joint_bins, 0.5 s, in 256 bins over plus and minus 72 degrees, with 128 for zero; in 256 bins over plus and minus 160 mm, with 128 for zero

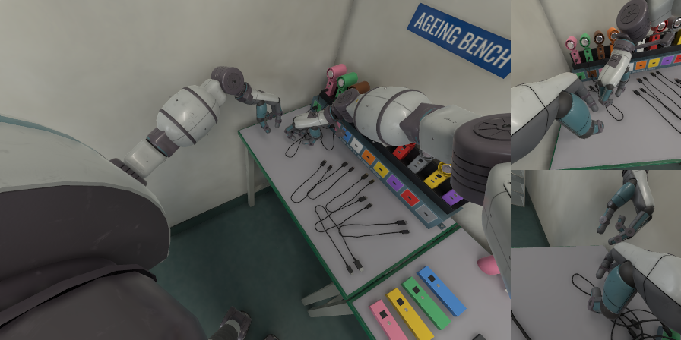R joints 89 -2 -121 46 -25 44 94, 725 224 53, -2 9 -100, -17 98 9, 12, tips 24 36 133, 26 81 135, 9 54 93. L joints 27 39 -8 96 64 -69 -1, 670 327 132, -9 -34 -94, -95 30 -2, 11, tips 21 -35 153, 23 -81 155, 9 -54 93. Torso joints 554. Base. Camera 108 40 742, 48 31 -82, 54 -84 0

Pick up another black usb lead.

125 127 132 125 123 131 128 25 128 128 128 128 128 128 128 128 128 128 128 128 128 128 128 128 25 128 128 128 128 128 128 128 128 128 128 128 128 128
